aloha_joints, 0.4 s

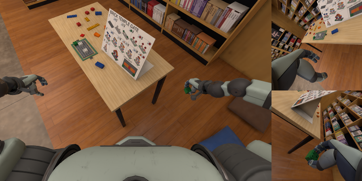R joints 119 74 32 122 26 24 -69, 439 -308 822, 0 0 -100, 98 19 0, 26, tips 13 20 104, 20 58 105, 5 59 105, -8 36 47. L joints 159 25 -46 128 -22 8 -38, 382 438 939, -1 -1 -100, -98 -18 1, 44, tips 13 -11 104, 20 -68 105, 5 -67 105, -8 -34 55. Torso joints 708. Base. Head 0 62. Camera 115 -1 1424, 47 0 -88, 0 -100 0
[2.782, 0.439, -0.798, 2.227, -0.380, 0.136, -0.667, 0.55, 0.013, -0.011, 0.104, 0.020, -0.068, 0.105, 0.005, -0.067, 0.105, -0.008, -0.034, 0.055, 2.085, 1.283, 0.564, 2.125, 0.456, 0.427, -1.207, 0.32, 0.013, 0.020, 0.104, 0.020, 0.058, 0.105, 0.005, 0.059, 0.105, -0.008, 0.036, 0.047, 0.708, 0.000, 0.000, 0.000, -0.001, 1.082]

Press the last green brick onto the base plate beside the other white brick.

[2.780, 0.439, -0.795, 2.226, -0.379, 0.136, -0.664, 0.55, 0.013, -0.011, 0.104, 0.020, -0.068, 0.105, 0.005, -0.067, 0.105, -0.008, -0.034, 0.055, 2.084, 1.280, 0.564, 2.123, 0.454, 0.426, -1.206, 0.14, 0.015, 0.044, 0.096, 0.018, 0.046, 0.102, 0.004, 0.046, 0.100, -0.008, 0.036, 0.047, 0.708, 0.011, 0.085, -0.098, -0.001, 1.082]
